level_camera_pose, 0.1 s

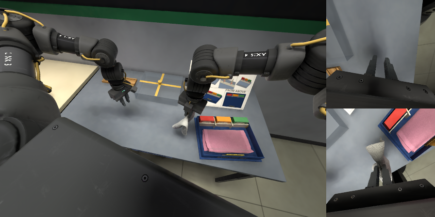R 123 479 309, 0 100 0, 82 0 -57, 9. L -213 512 413, 0 100 0, -56 0 -83, 22. Base. Head 25 54. Camera 682, 0 81 58, 100 0 0
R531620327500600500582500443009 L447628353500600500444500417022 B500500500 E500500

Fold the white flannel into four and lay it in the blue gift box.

R531620327500600500582500443005 B491500435
